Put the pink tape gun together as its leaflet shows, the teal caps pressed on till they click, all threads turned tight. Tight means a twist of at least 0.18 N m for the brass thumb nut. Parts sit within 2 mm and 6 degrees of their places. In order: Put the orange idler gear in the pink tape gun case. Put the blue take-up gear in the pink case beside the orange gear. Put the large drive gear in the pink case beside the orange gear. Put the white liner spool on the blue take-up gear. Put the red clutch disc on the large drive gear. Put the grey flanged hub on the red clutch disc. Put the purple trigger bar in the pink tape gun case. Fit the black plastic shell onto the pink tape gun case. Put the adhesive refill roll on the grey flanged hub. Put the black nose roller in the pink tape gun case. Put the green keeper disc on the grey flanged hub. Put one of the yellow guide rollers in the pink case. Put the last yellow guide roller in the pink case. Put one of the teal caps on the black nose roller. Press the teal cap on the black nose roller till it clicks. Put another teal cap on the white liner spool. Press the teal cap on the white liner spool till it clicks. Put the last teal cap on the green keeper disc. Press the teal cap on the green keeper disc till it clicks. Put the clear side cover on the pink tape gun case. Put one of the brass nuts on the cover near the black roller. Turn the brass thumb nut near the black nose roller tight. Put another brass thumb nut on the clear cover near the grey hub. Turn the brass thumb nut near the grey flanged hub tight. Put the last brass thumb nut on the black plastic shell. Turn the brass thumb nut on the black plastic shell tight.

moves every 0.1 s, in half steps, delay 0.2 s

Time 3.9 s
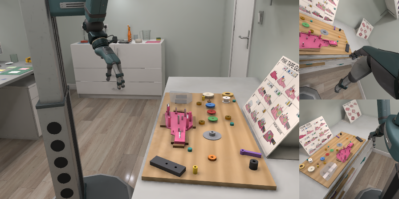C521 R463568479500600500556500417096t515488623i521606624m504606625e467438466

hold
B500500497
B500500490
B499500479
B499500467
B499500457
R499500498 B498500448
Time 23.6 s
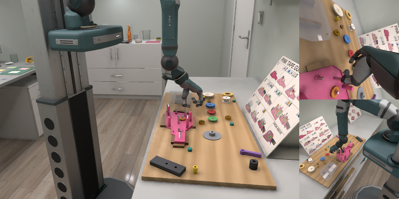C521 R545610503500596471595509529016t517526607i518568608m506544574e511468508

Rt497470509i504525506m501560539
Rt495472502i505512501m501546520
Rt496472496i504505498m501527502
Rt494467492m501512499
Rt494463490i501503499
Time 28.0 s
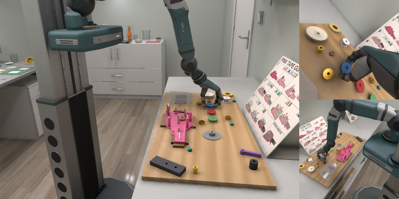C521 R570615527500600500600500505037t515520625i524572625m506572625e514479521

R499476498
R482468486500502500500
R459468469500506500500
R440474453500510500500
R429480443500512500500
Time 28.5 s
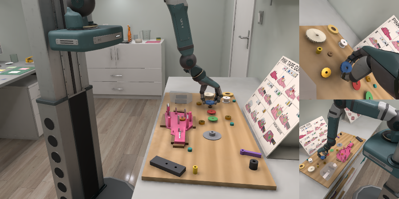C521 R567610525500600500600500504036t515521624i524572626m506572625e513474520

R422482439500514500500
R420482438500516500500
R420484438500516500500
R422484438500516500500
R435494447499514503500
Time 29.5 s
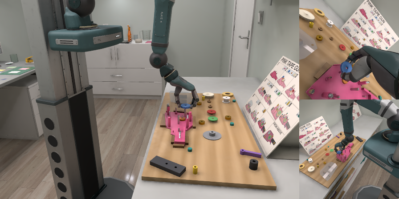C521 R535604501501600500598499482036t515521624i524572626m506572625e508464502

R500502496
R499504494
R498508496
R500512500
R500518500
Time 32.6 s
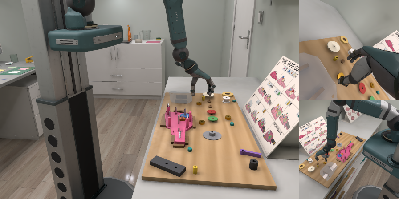C521 R562605543500600500599500517067t515506624i524588625m507588625e510468530

R544510574502490499500
R529516552501492497500
R515514526
hold
R500500500500500500500
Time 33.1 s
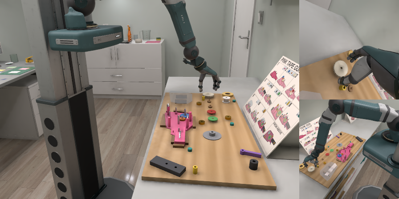C521 R575607563500600500596500528067t515506624i524588625m507588625e510476540

hold
hold
R499514498
R499530498
R499534498
R500526500
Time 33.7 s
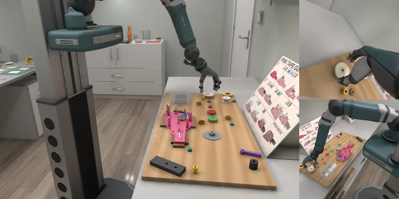C521 R576609564500600500596500529067t515506624i524588625m507588625e510478541

R500514500
hold
hold
hold
Rt500505500i500495500m500495500
hold
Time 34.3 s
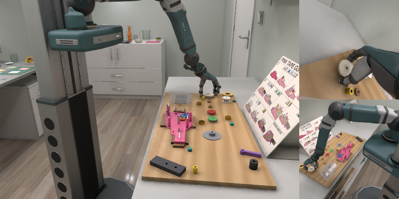C521 R576615564500600500596500529067t515506624i524588625m507588625e511484541

Rt500505500i500495500m500495500
Rt500504500i500495500m500495500
Rt500504500i500495500m500495500
Rt500504500i500495500m500495500
Rt500501500i500499500m500499500
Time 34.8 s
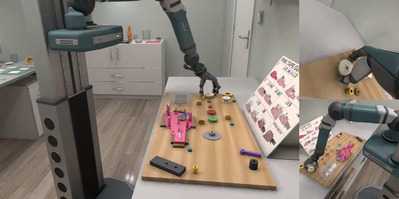C521 R576615564500600500596500529055t516511624i524581625m507582626e511484541

Rt500507500i499498500m500498499
Rt500513499i499496500m500496499
Rt501514498i499494499m500494498
R499492498t501514498i499492499m500493498
R498478496m500492499
R487468482500504500500
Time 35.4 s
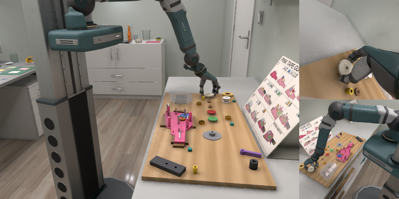C521 R576615564500600500596500529053t515513624i524580626m507580625e511484541

R471470452500508500500m500493499
R454478427500512500500
R445484413500514500500
R443488408500516500500
R444490405500518500500
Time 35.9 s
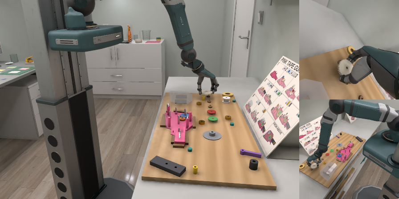C521 R570609555500600500597500524052t515513624i524580625m507580625e510474537

R444488405501518502500
R444488405499518503500
R443488403498520501500
R443488403500522500500
R443490403500522500500
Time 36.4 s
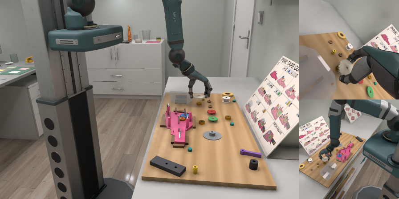C521 R555605531500600500600500508052t515513624i524580625m507580625e510466523

R443488403498524501500
R443488403499524503500
R441488404501526502500
R443490403500528500500
R442492401500528500500
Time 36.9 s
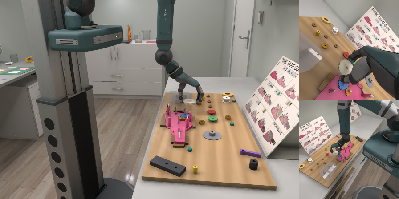C521 R540602507500600500599500487052t515513624i524580625m507580625e508461507

R449504416498524501500
R465522441498516501500
R479526466498510501500
R492514484
hold
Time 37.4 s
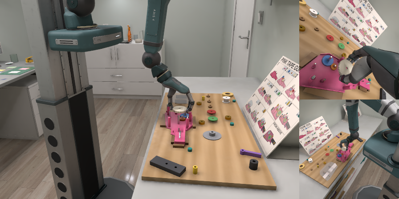C521 R527603485500600500594500466052t515513624i524580625m507580625e504462490

hold
hold
R501502497
R500504496500502500500
R500508496
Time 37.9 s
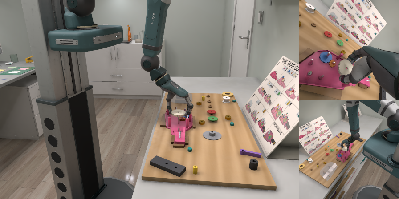C521 R526604483500600500593500464052t516513624i524580625m507580625e504464488

R499510498
R500516500
R498520501
R500526500t499514499i500493500
R500530500
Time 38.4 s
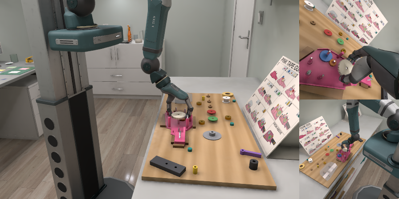C521 R526607483500600500593500463052t516513624i524580625m507580625e505466487

R500530500
R500528500
R500518500
hold
hold
